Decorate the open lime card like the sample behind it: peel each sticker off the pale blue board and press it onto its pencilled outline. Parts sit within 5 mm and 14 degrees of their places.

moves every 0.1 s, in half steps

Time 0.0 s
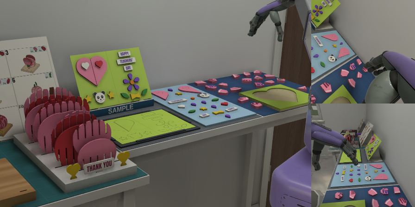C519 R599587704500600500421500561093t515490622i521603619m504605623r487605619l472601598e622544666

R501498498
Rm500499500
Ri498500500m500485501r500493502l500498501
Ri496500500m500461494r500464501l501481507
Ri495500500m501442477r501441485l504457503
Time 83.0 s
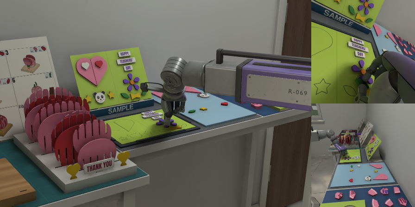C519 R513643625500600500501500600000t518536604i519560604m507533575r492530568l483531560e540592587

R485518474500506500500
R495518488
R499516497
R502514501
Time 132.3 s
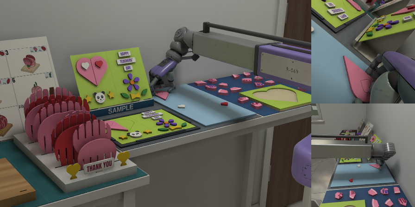C519 R509647712500600500418500442030t515514608i515583609m506536587r492531578l481532570e543595710

hold
Rt501503498
Rt500502500i501494499m500500499r500500499l501500500
Rt500503500i501491499m500499496r500499496l501500497
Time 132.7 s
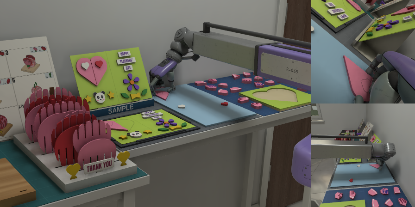C519 R509647713500600500418500442028t516517607i515583609m506536586r492531578l482532570e544595711

Ri501491498m500498496l502499496
Rt500505499i501493498m500498496r500499496
Rm500498496r500499496l501499497
hold
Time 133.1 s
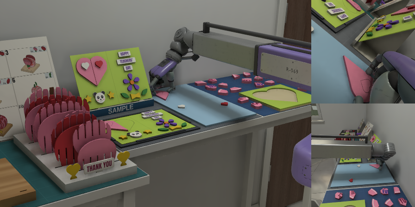C519 R509647712500600500418500442026t516517607i515581608m506534581r492530573l483531565e543595710

hold
R503498499m500500498r500500497l501500499
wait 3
R501496498
hold
hold
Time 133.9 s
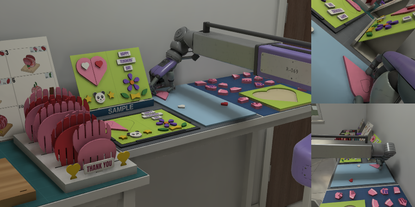C519 R509646713500600500418500442025t516517607i516579607m506534579r492530571l483531564e544595710

Rt501506499i501495499m500500499
Rt501506498i501495498m500500498r500500497l501500499
Rt501507498i501494498m500499497r500500496l501500498
hold
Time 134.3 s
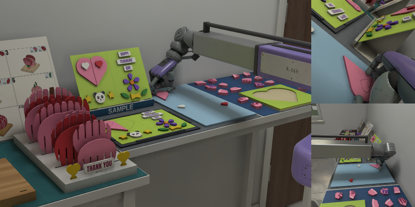C519 R509646712500600500418500442024t516518607i516579606m506534577r492530570l483531562e544595710

Rt500508498i501491497m500499496r499499496l501500498
Rt500509498i501490497r499499496l501500498
R503494499m501500496r499500496l501500497
R503488499
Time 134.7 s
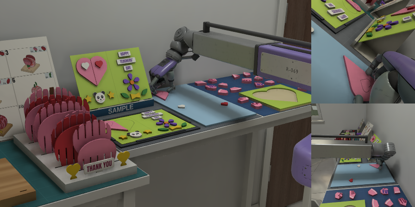C519 R509646712500600500418500442023t516518607i516579606m507533573r492529566l483531559e543595710

R507480495t500510497m500500497r500500497
R515474485
R528472465
R541476445
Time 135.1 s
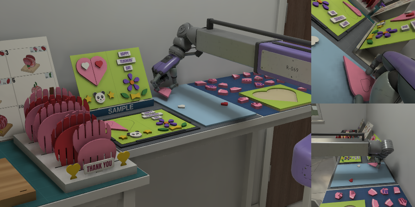C519 R513642708500600500418500442023t516518607i516579606m507533570r492529564l483531557e546591707

R551484423
R552492408
R538496396
R518498390
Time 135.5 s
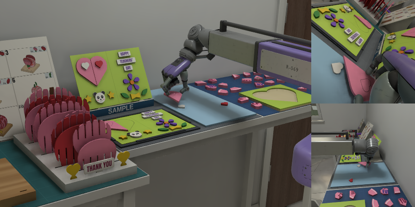C519 R521640689500600500418500442023t516518607i516579606m507533570r492529564l483531557e555590690

R491498391
R464498397
R442498405
R426498415
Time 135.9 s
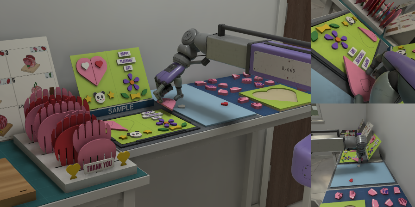C519 R513640669500600500418501442023t516518607i516579606m507533570r492529564l483530557e551589671

R417498422499498502500
R412498428
R412498428
R413498429
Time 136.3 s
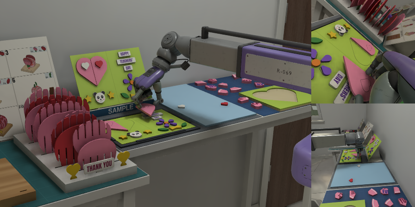C519 R496640654500600500419500442023t516518607i516579606m507533570r492529564l483530557e536589658

R422500426
R432502427
R453508436
R469514452
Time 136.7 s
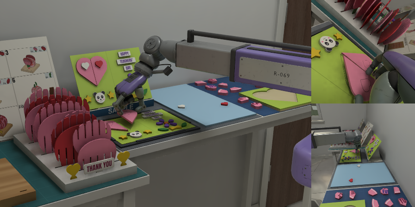C519 R483642641500600500419500442023t516518607i516579606m507533570r492529564l483531557e524590646

R487520470
R496522486
R501520498
R504516502
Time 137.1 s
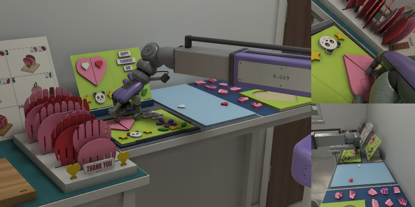C519 R481646638500600500419500442023t516518607i516579606m507533570r492529564l483530557e523594643

R504510502
hold
Rt499509497i502489497l500501500
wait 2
R502502501t500504499i501494499l501500500
R502500501t500499500i500499500r500500501l500499500
R502494501i500500501
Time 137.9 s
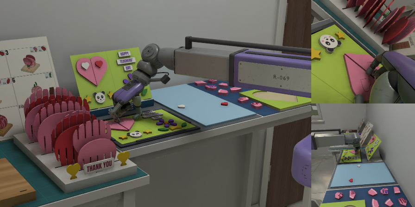C519 R482647638499600500419499442023t516518606i516580606m507533570r492529564l482531557e523595643

R502488501i500501502
R502482501t500499501i500502503
R504476502t499496502i499502503m500501506r500500503l501500502
R511474508500504500500i499501501m500502511l500501508
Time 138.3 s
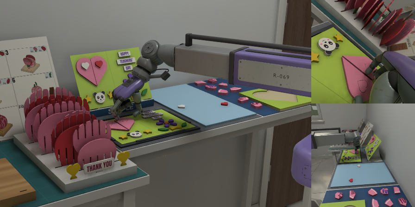C519 R482643639500600500419500442027t516516608i515582609m507533573r492529566l482530558e523593643

R526474519500510500500m500502511r499502509l500501507
R545484535500518500500m500502510l500500506
R563492552500526500500m500502506r499501506l500501506
R578496567500532500500m500502504r500501504l500501506
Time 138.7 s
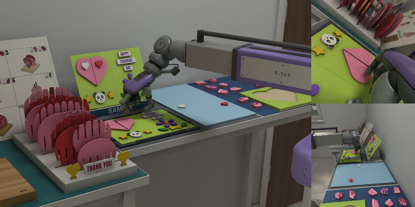C519 R491641646500600500411500454030t515514608i515582609m507535585r491530575l482531566e532590646

R584498572500536500500m500501502r500501503l500502505
R587498574501538498500r500501502
R587498574501538498500m500500501l500501502
R587498574501538498500
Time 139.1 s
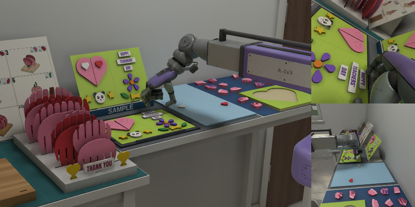C519 R508640661500600500402500478030t515514608i515582609m507536586r491532578l482532570e550590652

R587500574502538501500
R583504569502536501500
R573508559501532498500
R553516544501522498500
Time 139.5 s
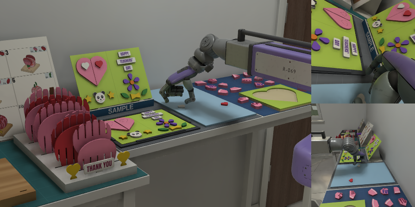C519 R524642674500600500400500502030t515514608i515582609m507536586r491532578l482532570e566591657

R536520531501514498500
R517514514
R507504504501504498500
hold
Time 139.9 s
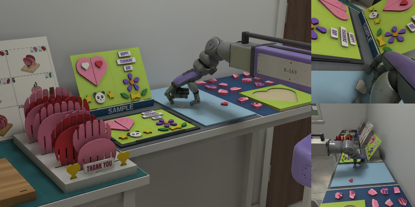C519 R527644677500600500400500507030t515514608i515582609m507536586r491532578l482532570e569593659

hold
R500498500
hold
hold
R502498501
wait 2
R500500500
hold
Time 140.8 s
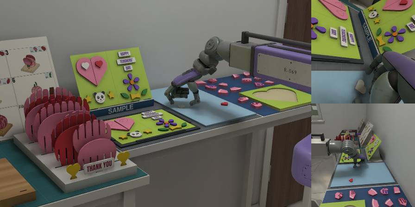C519 R527644677501600500400501507030t515514608i515582609m507536586r491532578l482532570e569593659

hold
R502500501t501503498i501496496
R500502500t501505497i501495496
R500504500i501495497
R501504498t501505498i501496499
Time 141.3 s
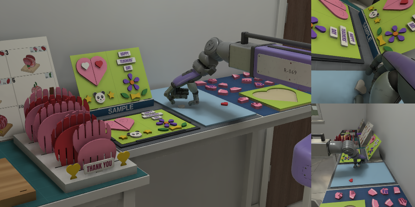C519 R527645678501600500400501507023t516519606i516577605m507536586r491532578l482532570e569593659

R503504499t501504498i501495500
R502504501t501504498i501495500
R502504501t500504499i500495500
R500504500t500505500i500495500
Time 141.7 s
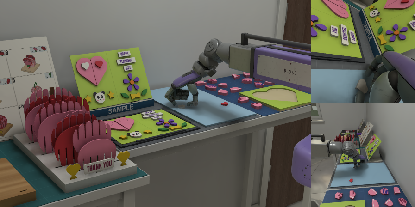C519 R527646678501600500400501507016t517523604i517572605m507536586r491532578l482532570e569594659

R501504498i500495500
R501504498i501495500
Rt501502500i501495500
R502502501t501502500i501495500
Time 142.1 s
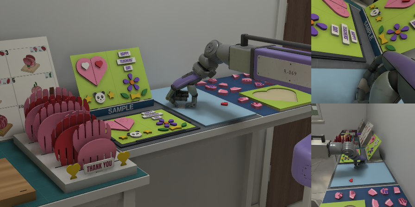C519 R527647677501600500400501507009t517527604i518566605m507536586r491532578l482532570e569595659

Rt500503500i500498500
Rt500503500i500501500
Rt500503500
Rt500503500
Rt500500499i500498499
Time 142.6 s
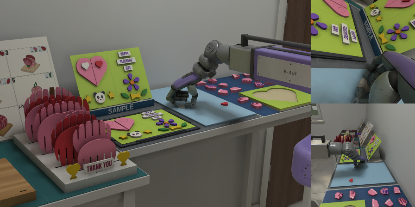C519 R527647678501600500400501507005t518531604i518565605m507536586r491532578l482532570e569595659

Rt500502498i500494498m500499498r500499498l501500499
Rm500498496r500499496l501499497
Ri501495498m500498496l501499496
Rt501503499m500498496r500499496l501499496
Rm500499496r500499496
Rt500504498r500499496l501500498
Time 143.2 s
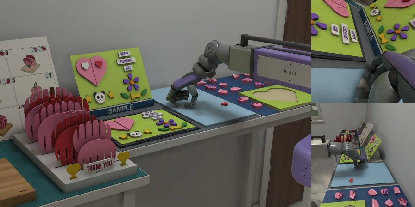C519 R527647678501600500400501507003t518531604i519564604m507534581r492530573l482531565e569595659

R503496499t500505498i500496499m500500497r500499496
R503490499i500495499m500500497r500499496l501500498
R496482495t501506498i501494498m500499497l501500498
R484476487m500499496r500499496l501500497
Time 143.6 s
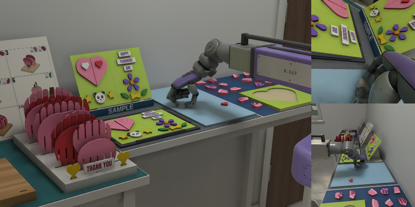C519 R527646677501600500400501507002t518531604i518564605m507534578r492529570l483531562e569594659

R466472470t500503499i501496498m500499496r500500496l501500497
R445476455499502502500
R426482440499504502500l501500500
R415490430499504502500r500500498
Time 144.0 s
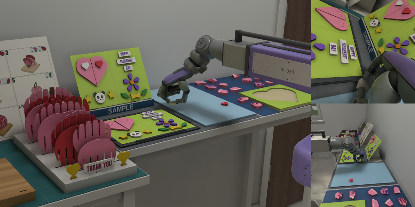C519 R517641669500600500400500508002t518531604i518563605m507533574r492529567l483531559e561590652

R409494424502504501500
R407496423502506501500t500504498i500496498
R407498423t501505498i501495498l501500500
R407498423499504502500t501504498m500500499r499500497
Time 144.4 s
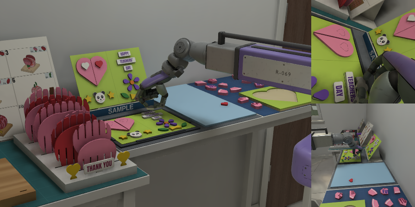C519 R498641654501600501401501512002t517531604i518563604m507533574r492529567l483531559e545590639

R409498424499504502500t501505498
R409498424499504502500t500506497i501494497m500500498l500500499
R413498429499504502500i501493497m500500498r500500497
R420498434499504502500t500507497i501492496m500500498l501500499
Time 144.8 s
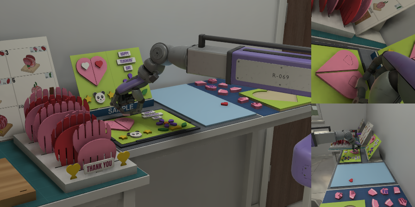C519 R480641639501600500401501514001t518532604i519563605m507533572r492529565l482531558e529590626

R434504444499504502500t500508496i501491495m500500498
R456512460t501507497i501492496
R476516478i501493496
R490516493t501504498i501496498
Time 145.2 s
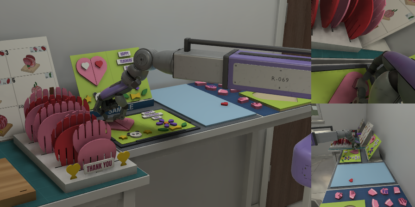C519 R469643631500600500401500516001t517532605i518563605m507533570r492529564l483531557e520592619

R500512500m500500502l501500501
Rr499501500l501500502
Rm500500503l501500503
hold
R503498499
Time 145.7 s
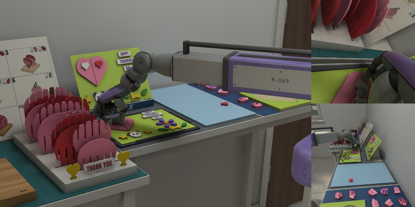C519 R469645631500600500401500516001t518531605i518563605m507532573r492529566l483531559e520593619

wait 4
R504496500
hold
hold
R502498501
R502498501500504500500
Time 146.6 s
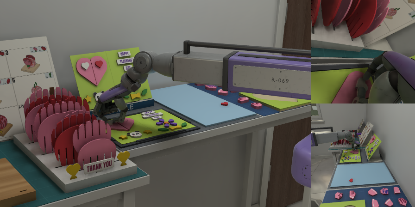C519 R469645631500600500401500516001t518531605i518563605m507532573r492529566l483531559e520593619

R500498504500522500500
R499496506500540500500
R499498506500552500500
R499502506502552501500i501495497r500500499
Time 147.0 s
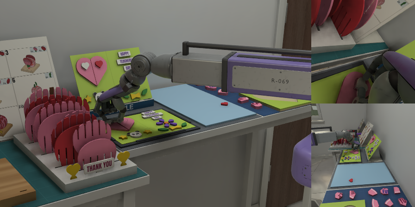C519 R468645632500600500409500542001t518531605i518563605m507532573r492529566l483531559e519593615

R500506504502534501500t500505498i501494497m500500499r500500498l501500501
R501508503t500506497i501493496m500500498l501500500
Rr500500497l500500499
Rt501508496i501492496m500500498
Rt501509496i502491496
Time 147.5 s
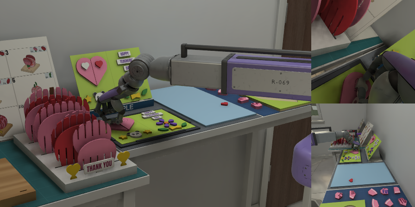C519 R468646632500600501414499552002t517531604i518563604m507533571r492529564l482530558e518594611

hold
Rm500500499l501500500
R502506501t500504498i500495498
Rt499500500i499500500m500500501r500500501l500500501
R502504501i499501500m500500501r500500501l500500501
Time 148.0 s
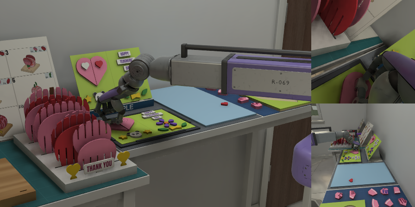C519 R468646632500600501414499552002t517531604i518563604m507532570r492529565l482530557e518594611

R502500501t500499500r499500500
R502492501t500498500i500502501r500500499
R502484501t500497501
R509478505t500495500i499506501m500500503r500500502l500500502
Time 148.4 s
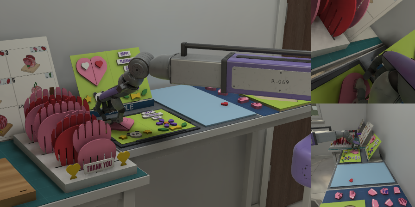C519 R468644632500600501414500551005t517529605i518565604m507533571r492529565l482530558e517593611

R521478511t500494501i499507501m500502508r499501507l500500506
R542484523500496500500t500495500m499502511r499501506l500500505
R564492537500494500500t500498499m499502511l500501508
R585496548500492500500m499502508r500501503
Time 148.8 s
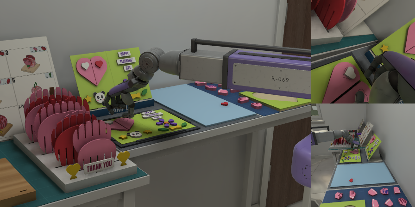C519 R477642637500600501413500549014t517524605i517571605m506534583r492530571l482531565e525591615

R599498557500492500500m500501504r500501503l501502506
R606498561500490500500m500501503r500501503l501502505
R607498562498490499500m500501502r500501503l501501502
R608498560499490497500l500501502
